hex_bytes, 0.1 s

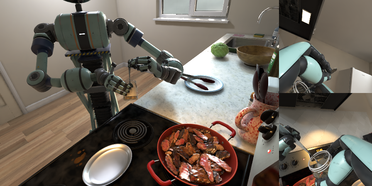R -60 327 576, 85 32 -42, -17 -58 -80, 53, tips 15 11 125, 20 80 126, 4 80 125, -12 78 122. L -51 256 657, -100 3 3, 4 79 62, 0, tips 16 -42 124, 24 -53 125, 7 -52 125, -10 -42 56. Camera 518, -3 52 85, 100 6 0

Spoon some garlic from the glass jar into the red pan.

8048447FC7968007589998008008008008008008008008008008008007F37D480E800800800FFF800800800800800800800800800800800800
